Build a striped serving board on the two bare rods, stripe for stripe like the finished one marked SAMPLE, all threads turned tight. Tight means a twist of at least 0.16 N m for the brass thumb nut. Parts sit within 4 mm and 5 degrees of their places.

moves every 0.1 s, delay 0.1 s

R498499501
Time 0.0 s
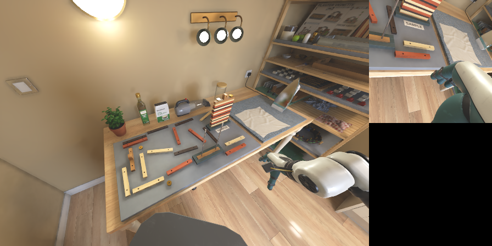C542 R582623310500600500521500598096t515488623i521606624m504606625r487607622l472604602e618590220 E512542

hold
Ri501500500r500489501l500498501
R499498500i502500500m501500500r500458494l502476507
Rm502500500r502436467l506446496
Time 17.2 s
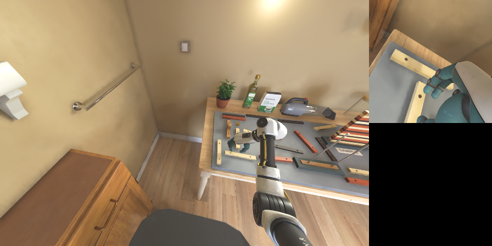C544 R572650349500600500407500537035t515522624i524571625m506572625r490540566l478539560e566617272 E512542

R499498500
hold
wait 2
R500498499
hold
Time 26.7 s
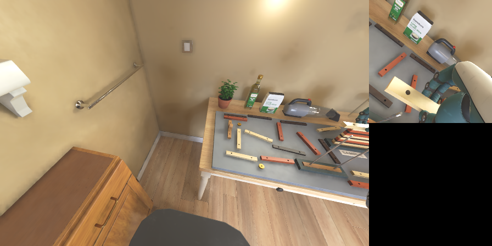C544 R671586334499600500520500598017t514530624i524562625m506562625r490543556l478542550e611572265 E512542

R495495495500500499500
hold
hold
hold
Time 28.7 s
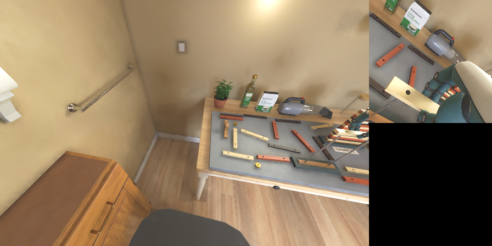C544 R671594332502600501521499598017t514530624i524562625m505562625r490543556l478542550e613580260 E512542

R498498499
hold
R498498499500500499500
hold
hold
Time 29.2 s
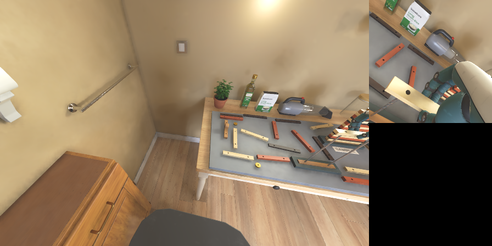C544 R671594332503600501521499598017t514530624i524562625m505562625r490543556l478542550e613580259 E512542

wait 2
R499498500498500500500
R499502501497500501500
R498518501497499501500
R498533500
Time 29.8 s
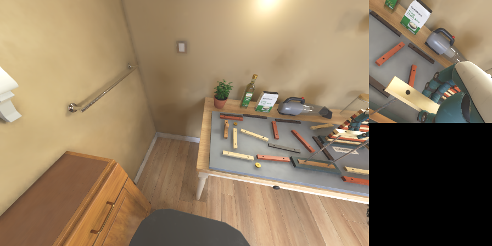C544 R671595333502600498521501598017t514530624i524562625m505562625r490543556l478542550e612580262 E512542

R498529499
R499511498
hold
hold
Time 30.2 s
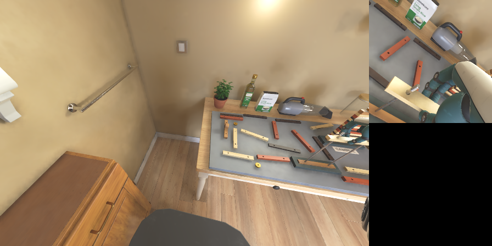C544 R671605333501600497520502598017t514530624i524562625m505562625r490543555l478542550e611583260 E512542

hold
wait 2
R499498500
hold
hold
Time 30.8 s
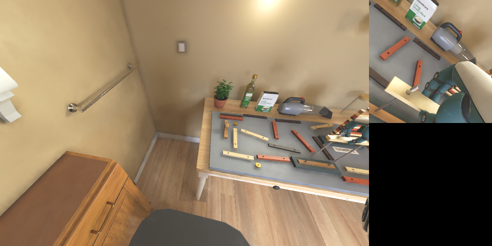C544 R671604333502600497520502598017t514530624i524562625m505562625r490543556l478542550e612583260 E512542

hold
R498509497502500499500
R498521496503500499500
R498530496
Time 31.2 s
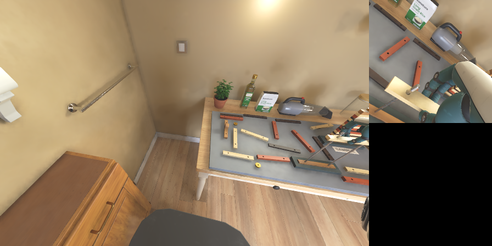C544 R671607333502600499520501598017t514530624i524562625m505562625r490543555l478542550e612586257 E512542

R499532497502500500500
R499534499
R499535499
R498534499
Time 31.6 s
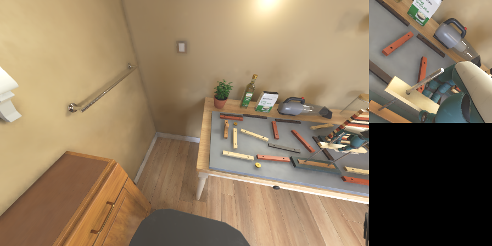C544 R671620332502600501520499598017t515530624i524562625m505562625r490543555l478542550e611591253 E512542

R498534499
R499534499
R499534499
R499534499
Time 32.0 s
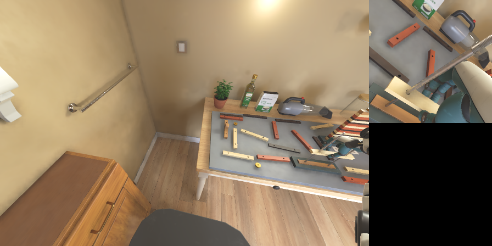C544 R671634332502600501520499598017t515530624i524562625m505562625r490543555l478542550e609595254 E512542

R498533499
R499531499
R499527499
R499520499
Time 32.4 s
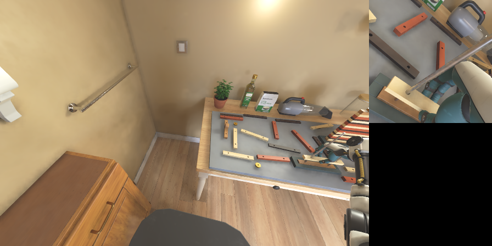C544 R671647332502600501520499598017t515530624i524562625m505562625r490543555l478542550e606597256 E512542

R498513498t501515495i498492497m500491496
R498506499t500505499i499497499m500497499
Rt500499500i500501500m500501500
R499498499t500497500i501504500m500503500
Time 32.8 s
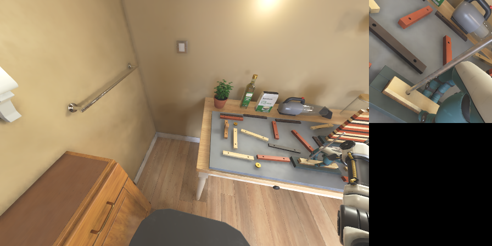C544 R671653332502600501520499598018t515529624i524562625m506562625r490543555l478542550e605597257 E512542

Rt500496500i501506500m500506500
Rt500494500i500508500m500508500r500499504l501498504
Rt500496500i499505500m500506500l500499503
Rr500498507l501498506
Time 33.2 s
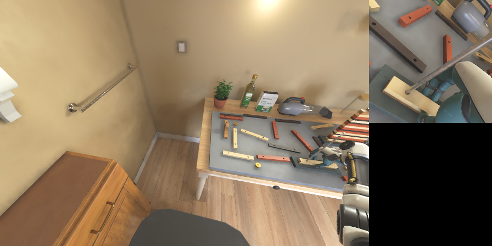C544 R671653332502600501520499598030t515524624i524569625m506569625r490542558l478541552e605597257 E512542

Rm501500500r500499503l500499503
Rl500500502
Rr500500502l500500502
Rt501501500
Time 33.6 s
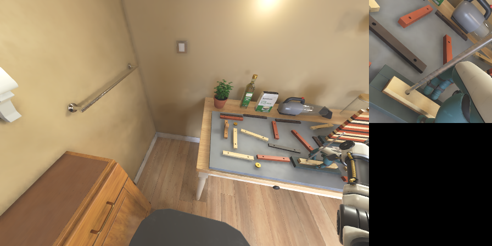C544 R671653332502600501520499598033t514523624i524570625m506570625r490541562l478540556e605597257 E512542

hold
Rr500500502l501500502
R498492498t500499500i500502500m500502500r500500502
R497482497
R497475489
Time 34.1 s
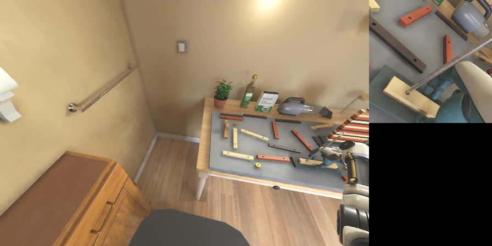C544 R671652332502600501520499598033t515523624i524571625m507571625r490541565l479540559e606597256 E512542

R495475477t500499500
R493480464
R490486457
R486492459500502500500
